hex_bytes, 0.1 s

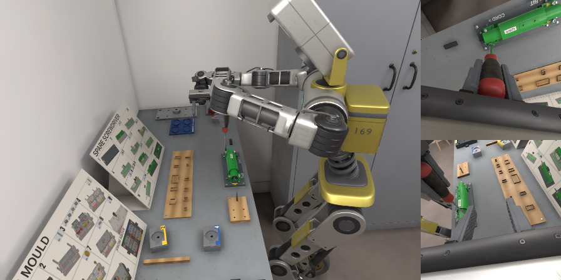R -83 566 1165, -5 47 -88, -100 0 5, 50. L 23 574 1071, 0 100 0, -52 0 -85, 29. Base. Camera 758, -4 52 85, 100 7 0

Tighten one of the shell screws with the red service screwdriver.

8008008008008008008AD8037FC804800801532CC6800800800
